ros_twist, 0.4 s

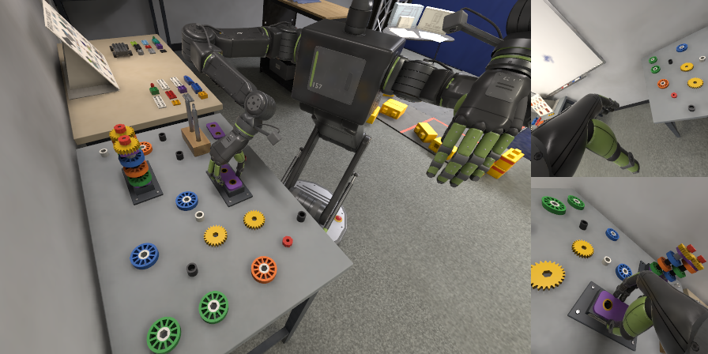R 502 -97 45, 0 0 -100, 92 -40 0, 39, tips 14 14 124, 24 68 126, 7 69 126, -10 41 57, -21 39 53. L 418 328 308, 0 0 -100, -100 0 0, 96, tips 15 12 123, 21 -106 124, 4 -106 125, -13 -107 122, -28 -104 102. Base. Camera 874 250 565, -60 -36 -71, -57 82 7

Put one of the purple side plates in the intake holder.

right_twist: {linear: {x: 0.000, y: 0.000, z: 0.000}, angular: {x: 0.00, y: 0.00, z: 0.00}}
right_gripper: {position: 0.055}
right_thumb: {thumb_x: -0.002, thumb_y: -0.055, thumb_z: 0.004}
right_index: {index_x: 0.004, index_y: 0.048, index_z: 0.004}
right_middle: {middle_x: 0.001, middle_y: 0.049, middle_z: 0.006}
right_ring: {ring_x: 0.000, ring_y: -0.003, ring_z: 0.006}
right_little: {little_x: -0.003, little_y: 0.000, little_z: 0.003}
left_twist: {linear: {x: 0.000, y: 0.000, z: 0.000}, angular: {x: 0.00, y: 0.00, z: 0.00}}
left_gripper: {position: 0.096}
left_thumb: {thumb_x: 0.000, thumb_y: 0.000, thumb_z: 0.000}
left_index: {index_x: 0.000, index_y: 0.000, index_z: 0.000}
left_middle: {middle_x: 0.000, middle_y: 0.000, middle_z: 0.000}
left_ring: {ring_x: 0.000, ring_y: 0.000, ring_z: 0.000}
left_little: {little_x: 0.000, little_y: 0.000, little_z: 0.000}
cmd_vel: {linear: {x: 0.000, y: 0.000}, angular: {z: 0.000}}
